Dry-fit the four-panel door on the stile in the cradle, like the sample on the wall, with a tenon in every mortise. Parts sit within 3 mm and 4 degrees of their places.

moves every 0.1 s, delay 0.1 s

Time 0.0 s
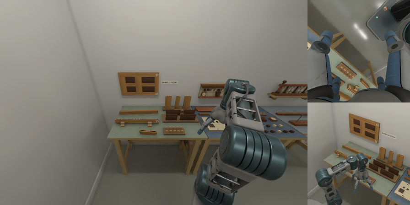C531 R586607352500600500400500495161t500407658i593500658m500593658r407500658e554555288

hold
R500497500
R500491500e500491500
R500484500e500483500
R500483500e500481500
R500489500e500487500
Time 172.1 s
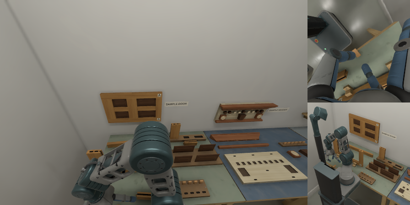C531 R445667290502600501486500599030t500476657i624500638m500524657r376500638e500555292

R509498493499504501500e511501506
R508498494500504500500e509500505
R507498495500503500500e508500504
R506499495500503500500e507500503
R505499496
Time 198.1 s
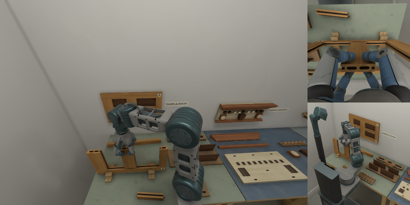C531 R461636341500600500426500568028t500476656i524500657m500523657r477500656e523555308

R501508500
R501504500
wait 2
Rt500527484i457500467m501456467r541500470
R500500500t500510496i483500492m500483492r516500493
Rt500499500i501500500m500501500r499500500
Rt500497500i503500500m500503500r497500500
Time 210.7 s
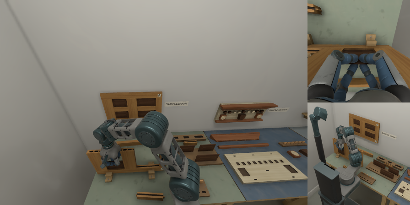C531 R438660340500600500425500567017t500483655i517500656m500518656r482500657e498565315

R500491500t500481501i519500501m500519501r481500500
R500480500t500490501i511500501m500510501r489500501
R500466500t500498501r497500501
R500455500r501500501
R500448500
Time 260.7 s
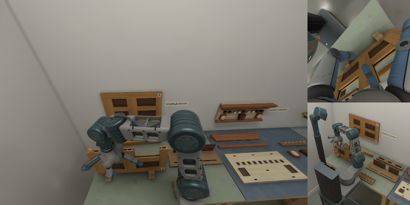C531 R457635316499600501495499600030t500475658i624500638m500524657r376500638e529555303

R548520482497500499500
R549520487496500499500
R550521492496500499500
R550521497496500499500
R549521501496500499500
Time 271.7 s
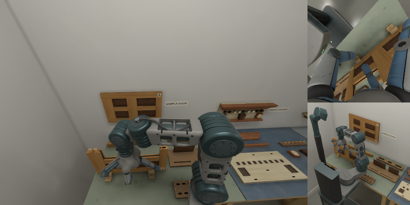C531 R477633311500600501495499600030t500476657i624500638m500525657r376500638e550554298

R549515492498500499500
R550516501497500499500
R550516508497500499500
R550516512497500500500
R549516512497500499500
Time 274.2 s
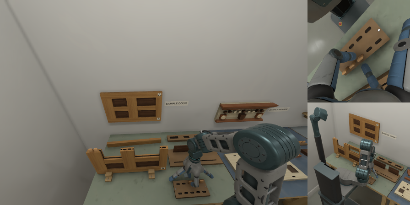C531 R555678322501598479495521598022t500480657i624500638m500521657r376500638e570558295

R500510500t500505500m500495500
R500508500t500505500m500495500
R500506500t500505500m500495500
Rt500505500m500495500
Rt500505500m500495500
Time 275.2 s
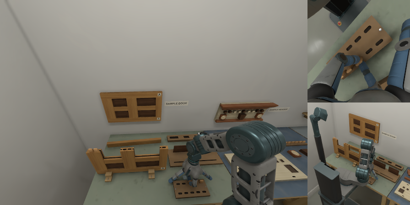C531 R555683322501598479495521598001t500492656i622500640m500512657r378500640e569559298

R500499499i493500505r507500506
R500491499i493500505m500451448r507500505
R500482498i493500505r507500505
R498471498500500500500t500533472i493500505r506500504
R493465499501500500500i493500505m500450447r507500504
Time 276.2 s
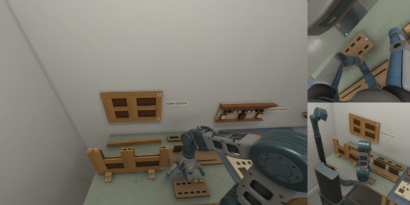C531 R536657321501599487495513599000t500493655i601500654m500512657r397500654e573554282

R452471497506500501500e496499501
R452471499506500501500
R452471500505500501500
R452471504504500501500t500531474m500450446r502500501
R453471507503500500500
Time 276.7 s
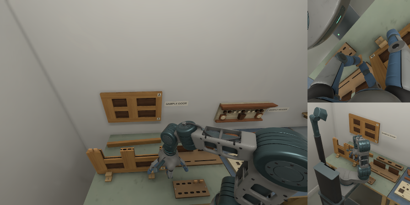C531 R513643321500600497495503600000t500493655i598500656m500512657r401500655e568554287

R453472510503500500500
R453473514
R454473517m500450445
R455473519
R455473520
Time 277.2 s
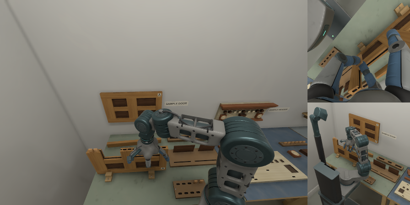C531 R488628328501600500495500600000t500493655i598500656m500512657r402500656e550556299

R455473521
R455474521
R456476520
R461488518
R469502514
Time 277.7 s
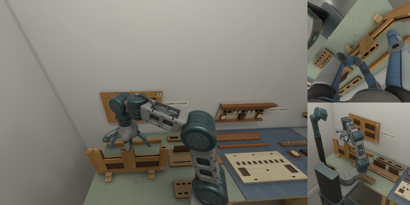C531 R464614338501600500495500600000t500493655i598500656m500512657r402500656e527560310

R484514509e487507510
R495520504e500511507
R501514501t500531475m500450444e503510504
hold
hold
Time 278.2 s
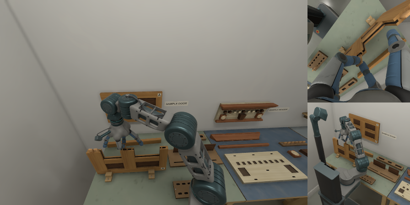C531 R458620341501600500495500600000t500493655i598500656m500512657r402500656e523564313

hold
hold
hold
R500502500
R499504500m500449443
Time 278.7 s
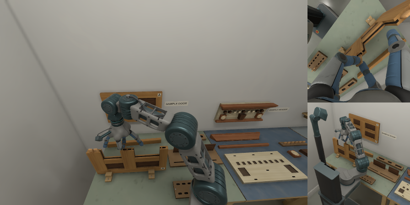C531 R458621341500600500495500600000t500493655i598500656m500512657r402500656e523564313

R499506500e499502496
R500508500501500501500e499499492
R501508499e500498492
R502508499502500500500e501496494
R501512499t500530476e500497497
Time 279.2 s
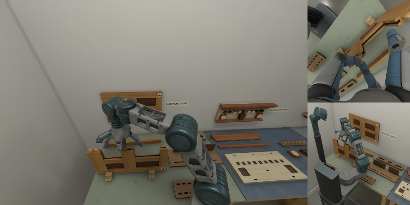C531 R458625341499600501495499600000t500493655i598500656m500512657r402500656e523566311

R500515500
R501517500
R502521500t500533472m500451448
R501523500
R501521500
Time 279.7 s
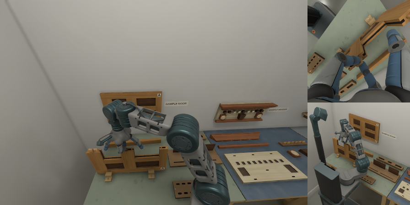C531 R457628341499600503495497600000t500493654i598500656m500512656r402500656e524564310

R501518500
R501518500
R501518500
hold
R501517501t500526481m500459465
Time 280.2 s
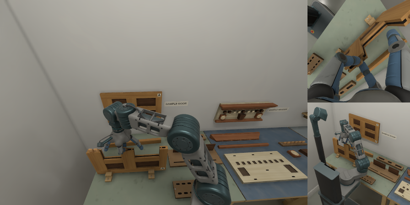C531 R457628341498600504495496600000t500493654i598500656m500512656r402500656e524564310

R501509500t500509495m500484491
R500502500t500499500m500501500
R500500501t500497500m500503500
Rt500495500m500504500
Rt500486501i513500493m500510500r487500493
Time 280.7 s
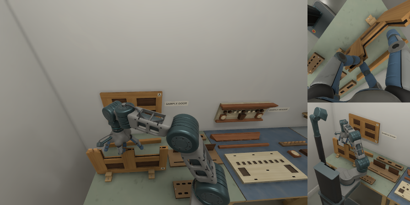C531 R458628340500600502495498600006t500491655i598500656m500516657r402500656e523564310

Rt500485502i515500491m500511500r485500491
R500495500t500489502i515500491m500507500r485500491
R500490500499500500500i514500490m500502501r489500492
R500487501t500499501i512500491r489500492
R500487502499500500500i509500492
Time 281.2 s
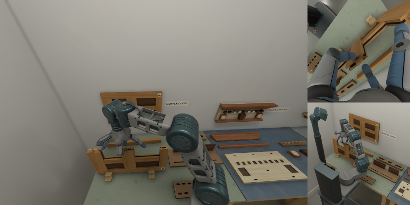C531 R458625341500600501495499600030t500476657i616500645m500525657r385500646e523564311

R500491501i506500495r494500495
Rr496500496
Rr497500497
hold
R500499500
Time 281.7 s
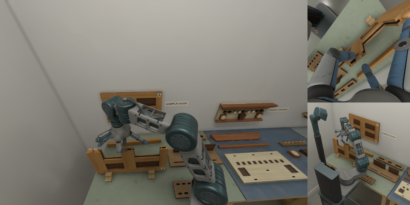C531 R458622341500600501495499600030t500475657i624500638m500524658r377500639e523564311

R500490499499500500500
R502483498
R515489491500500500500e517494496
R529500483e533488488
R540511477e542484481
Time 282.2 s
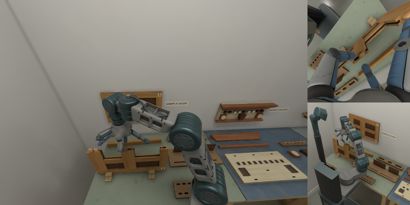C531 R464618337500600500495500600030t500475657i624500638m500524658r376500638e530561308

R542518474
R542523473
R544523474
R544523474
R543523474
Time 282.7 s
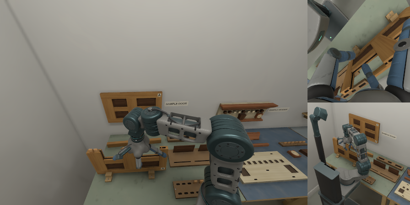C531 R487630323500600501495499600030t500475657i624500638m500524658r376500638e553555296

R543523475
R544523477498500500500
R546525481496500499500
R547526486496500499500
R548526493495500499500
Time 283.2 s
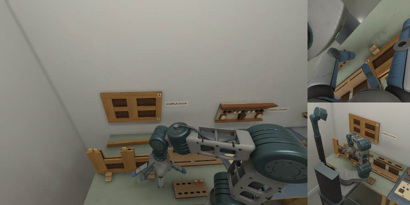C531 R511643312500600497495503600030t500475657i624500638m500524658r376500638e572554284

R548526499495500499500
R548526505494500500500
R547527510494500500500
R547527513494500499500
R546526515494500499500e490502505
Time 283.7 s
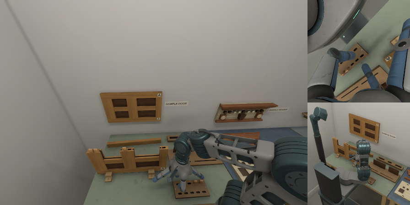C531 R536658314500599487495513599030t500475657i624500638m500524658r376500638e576554278

R546526515495500499500e492504510
R547526514497500499500
R545526515498500499500
R540525515499500499500
R527523510
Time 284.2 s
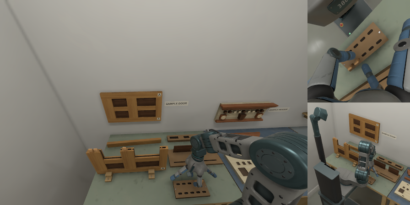C531 R560672321500598479495521598030t500475657i624500638m500524658r376500638e574556287

R514520505500500499500
R505512502
hold
hold
hold
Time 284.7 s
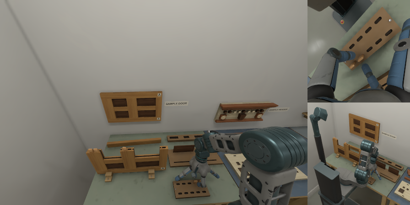C531 R564677323501598479495521598030t500475657i624500638m500524658r376500638e574558292

hold
hold
R499504501t500505500m500494500
R498509501
R499511501t500505500m500494500
R500510500t500505500m500494500
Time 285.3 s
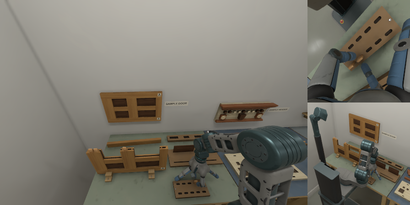C531 R564680323501598479495521598020t500480657i624500638m500519658r376500638e573559294

R500508500t500505500m500494500
R500506500t500505500m500494500
Rt500505500m500494500
Rt500505500m500494500
Rt500505500m500494500
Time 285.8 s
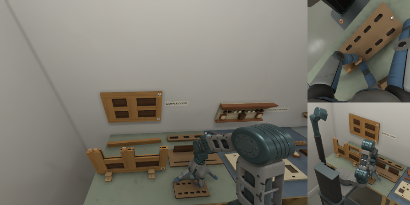C531 R564683323501598479495521598007t500486658i624500638m500512658r376500638e573560297

Rt500507496i499500501m500487493
Rt500522484i497500503m500466473r503500503
Rt500534471i494500506m500452449r506500505
Rt500536469i493500506m500450444r507500506
R500499499t500534471i492500506r507500506
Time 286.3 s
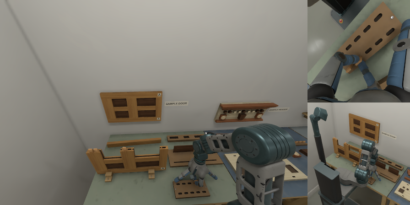C531 R564683323501598480495520598001t500490656i620500642m500510657r380500642e573560297

R500491499i493500506m500451446r507500505
R500482498i493500505r507500505
R498472498500500500500t500533472i493500505r507500505
R493466499501500500500t500532474m500450445r507500505
R478466498502500500500t500531475i495500503r507500505
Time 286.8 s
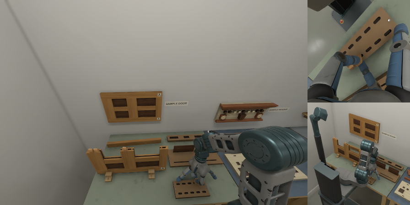C531 R563674323501598480495520598000t500492654i610500650m500511658r390500649e574556287

R461469495502500500500i496500502r504500502
R452472493503500500500i497500502m500450444r501500500
R451474493505500500500i496500502r498500499
R451474493505500500500t500530476i496500502r503500501
R450474493505500501500e499499497
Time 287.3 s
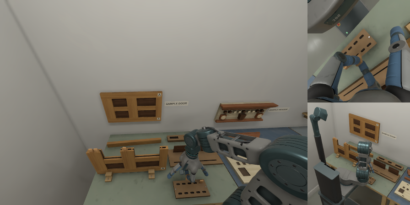C531 R542658320501599488495513599000t500492654i604500653m500511657r393500652e575554278

R450474493505500501500i497500501r502500501
R451474492505500501500i497500501m500449443r504500502
R451474494504500501500i496500502r505500502
R451475494503500501500r504500502
R452474493503500501500r503500501
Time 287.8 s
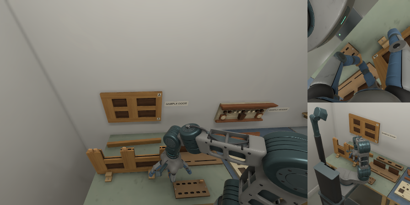C531 R515644317501600496495504600000t500492654i599500655m500511657r400500655e571554283

R451474494503499501500
R451475499
R451475505
R454476514
R456478523
